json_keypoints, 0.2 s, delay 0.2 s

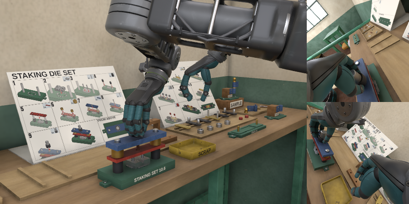R 549 43 184, 0 -1 -100, 78 62 -1, 28, tips 15 25 124, 21 68 125, 4 68 126, -12 69 122. L 515 292 125, 0 -1 -100, 27 -96 1, 28, tips 14 -27 124, 21 -71 126, 4 -69 125, -12 -67 122. Base. Camera -165 759 354, 78 -59 -18, -60 -80 0
{"right": {"points": [549.1, 43.2, 304.1, 529.9, 27.7, 184.3, 567.4, 57.4, 184.0], "thumb": [14.8, 25.5, 124.5], "index": [21.0, 68.2, 125.4], "middle": [4.1, 68.4, 125.6], "ring": [-12.4, 68.7, 121.7]}, "left": {"points": [514.8, 293.2, 245.2, 521.3, 269.5, 125.3, 508.3, 315.4, 125.0], "thumb": [14.3, -27.2, 123.9], "index": [21.4, -70.7, 125.5], "middle": [3.6, -69.1, 124.7], "ring": [-12.4, -66.6, 121.7]}, "base": [0.0, 0.0, 0.000]}

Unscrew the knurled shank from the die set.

{"right": {"points": [549.3, 43.1, 304.5, 530.1, 27.5, 184.6, 567.7, 57.4, 184.4], "thumb": [14.6, 25.2, 124.5], "index": [20.9, 68.4, 125.4], "middle": [4.1, 68.6, 125.7], "ring": [-12.5, 68.6, 121.8]}, "left": {"points": [516.8, 293.9, 245.2, 523.5, 278.0, 125.3, 510.2, 308.6, 125.2], "thumb": [17.4, -33.3, 122.5], "index": [20.9, -66.6, 124.6], "middle": [3.6, -67.6, 124.3], "ring": [-12.5, -66.9, 121.8]}}
